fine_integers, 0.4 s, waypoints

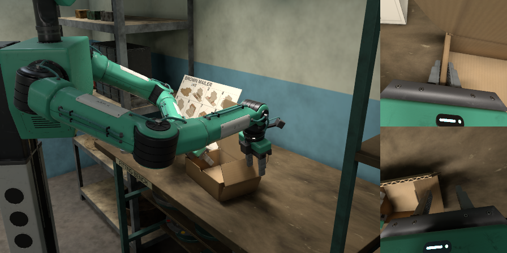R 715 -194 127, 13 18 -98, 41 -90 -11, 53. L 590 60 34, 59 26 -76, 40 -92 0, 16. Base. Camera 431 -1245 669, 6 94 -35, 100 -7 -1
71488,-19413,12660,-29210,-6182,-2446,5328,58967,5994,3375,-27624,-5765,-10072,1599,0,0,0

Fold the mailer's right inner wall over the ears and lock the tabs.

69078,-14611,9108,-25697,-4577,-2805,6537,58984,6118,2444,-27446,-5596,-10399,1599,-2,1,5
